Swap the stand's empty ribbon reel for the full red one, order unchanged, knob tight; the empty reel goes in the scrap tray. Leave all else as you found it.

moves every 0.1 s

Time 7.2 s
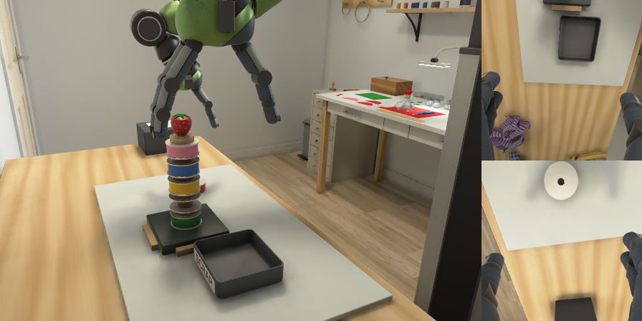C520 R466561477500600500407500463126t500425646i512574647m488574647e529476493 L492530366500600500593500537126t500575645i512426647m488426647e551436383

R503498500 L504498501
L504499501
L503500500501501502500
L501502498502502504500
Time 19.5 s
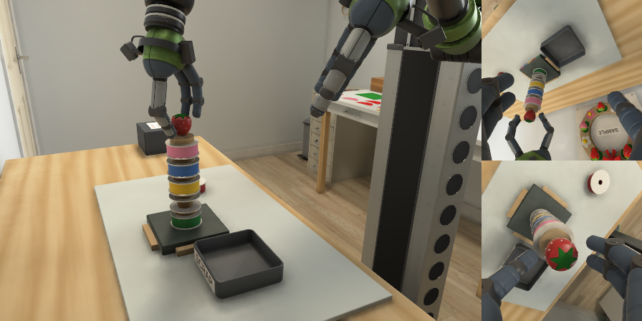C520 R474541410511596525537472589053t500464646i512535647m488535647e522469484 L526524373459590513470500405103t500561646i512441647m488441647e606508443

R500498501500499501500t500512500i500488500m500488500
R500498501500498501500t500512500i500488500m500488500
R501498502500497500500t500503499i500498499m500498499
R501499502500495500500t500511497i500492498m500492498
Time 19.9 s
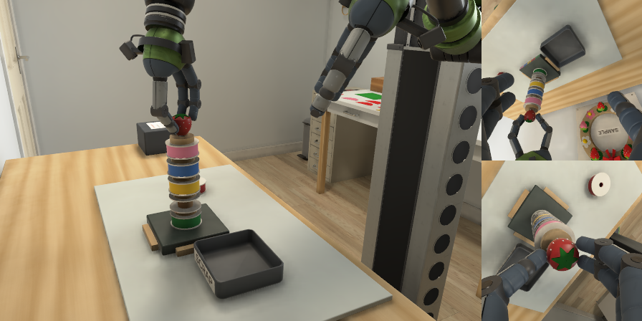C520 R473541410510596526535472590032t500475645i512525646m488525646e522469483 L526524373459590513470500405103t500561646i512441647m488441647e606508443

R501499502500493500500t500502500i500498500m500498500
R501499502500487500500t500511497i500491498m500491498
R502499502500480500500t500519493i500486496m500486496
R502499502500469500500t500522491i500484495m500484495
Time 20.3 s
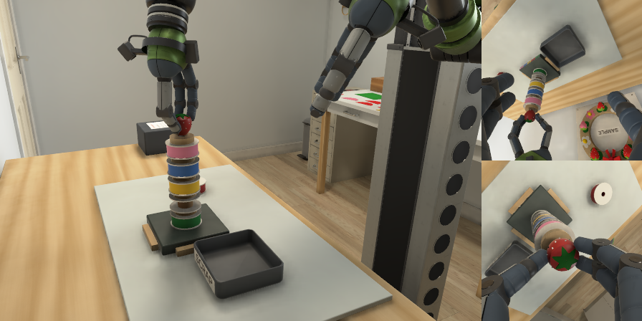C520 R473541410505596527519472594026t500478645i512521646m488521646e522469483 L526524373459590513470500405103t500561646i512441647m488441647e606508443

R502499503500458500500t500520492
R503499503500445500500t500519493i500486496m500486496
R502499504500436499500t500518493i500487496m500487496
R502499504499431499500t500517494i500488496m500488496
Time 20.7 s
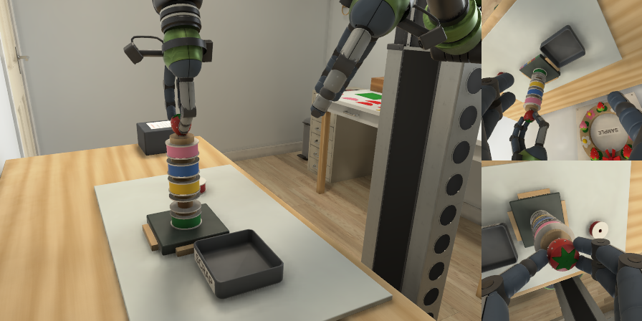C520 R474541410490596527468472590025t500478645i512521646m488521646e521468483 L526524373458590513470500405103t500561646i512441647m488441647e606508443

R501499504499429499500
R501499504499429499500t500516494i500489496
R500499504500429499500i500489497m500489497
R499499504500429500500
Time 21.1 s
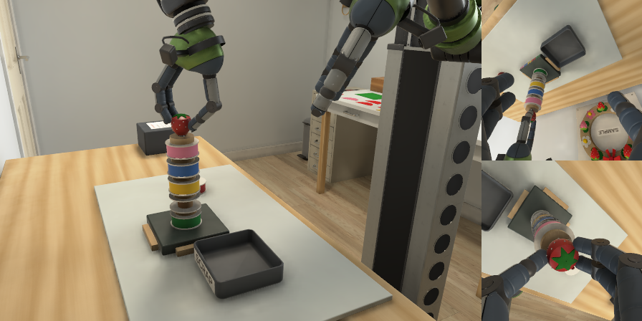C520 R474541411473596507408472527026t500478645i512520646m488521646e521467482 L527524373458590513470500405103t500561646i512441647m488441647e606508443

R498499503500429500500
R498499503500429500500
R498499503501429500500
R498499503501429500500
